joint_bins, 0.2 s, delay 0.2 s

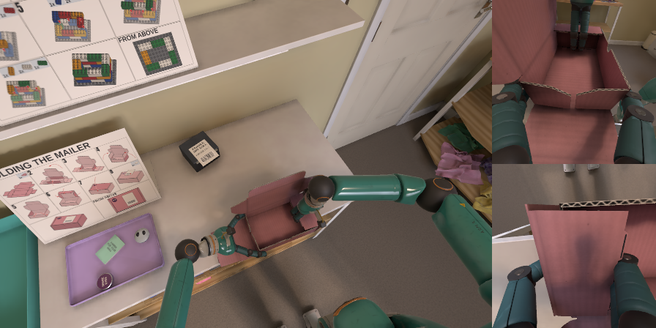R joints 70 40 -63 95 70 -89 -21, 461 -100 22, 1 0 -100, 4 100 0, 25, tips 0 -23 144, 12 20 145, -12 19 145. L joints 42 46 -37 82 118 -62 9, 473 98 41, -2 -90 -44, -100 2 0, 126, tips 0 78 144, 12 -78 145, -12 -76 146. Torso joints 473. Base. Camera 285 199 891, 45 -19 -87, -41 -91 -1

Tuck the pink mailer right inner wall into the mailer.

128 129 128 129 128 128 127 15 128 130 127 128 127 128 128 127 127 128 128 128 128 128 128 128 255 128 128 128 128 128 128 128 128 128 128 128 128 128
